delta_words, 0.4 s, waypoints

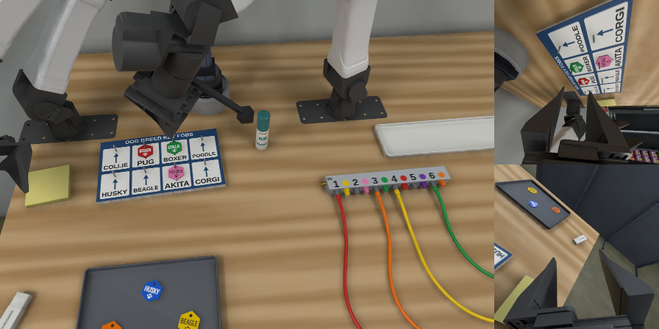R -375 469 271, 33 44 -83, -58 -61 -55, 75. L -122 492 424, -44 89 15, -36 -2 -93, 42. Camera 1405, 1 82 57, 100 -2 0

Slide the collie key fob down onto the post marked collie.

L left 12 down 53 away 9 tipaway 2 ccw 1 tipleft 2
